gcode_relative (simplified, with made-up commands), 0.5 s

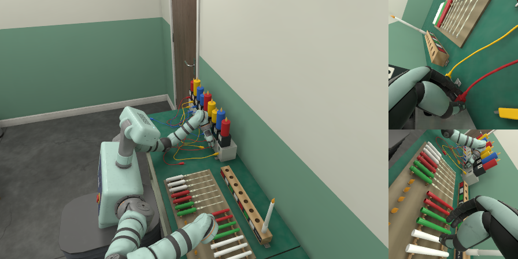R 379 -333 177, 17 -9 -98, 43 90 0, 21, tips 13 22 104, 20 56 105, 6 56 105. L 623 279 48, 24 0 -97, -3 100 0, 7, tips 13 -28 104, 20 -47 105, 6 -48 104. Base. Camera 149 -817 1076, 25 76 -60, 95 -31 0

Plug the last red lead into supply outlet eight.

T1 G91 G1 X-0.4 Y-0.2 Z0.1
T2 G91 G1 X1.0 Y1.3 Z-0.7 A0.0 B0.1 C-1.2 S0.0
T2 M100 (thumb) 0.5 -7.7 -4.1
T2 M100 (index) -1.1 3.9 -1.9
T2 M100 (middle) -0.4 3.6 -1.3
